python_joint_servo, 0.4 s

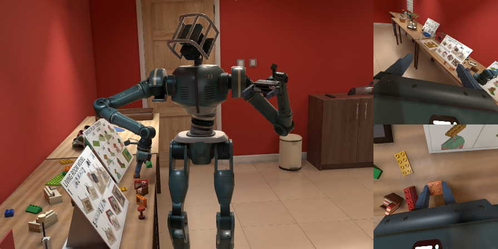R joints 62 56 -97 119 -129 87 145, 353 -283 50, 7 -30 -95, -97 -24 0, 30. L joints 10 42 32 136 -98 75 -4, 417 282 433, 80 -56 -22, -57 -82 3, 110. Torso joints 463. Base. Camera 2034 174 672, -97 -12 -22, -11 99 -4
right.servo_j([1.085, 0.985, -1.686, 2.073, -2.257, 1.520, 2.539])
right.gripper.move(0.030)
left.servo_j([0.180, 0.725, 0.563, 2.372, -1.705, 1.303, -0.063])
left.gripper.move(0.110)
torso.move(0.463)
base.move(0.000, 0.000, 0.000)

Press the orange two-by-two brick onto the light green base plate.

right.servo_j([1.230, 1.132, -1.618, 2.001, -2.141, 1.452, 2.049])
right.gripper.move(0.000)
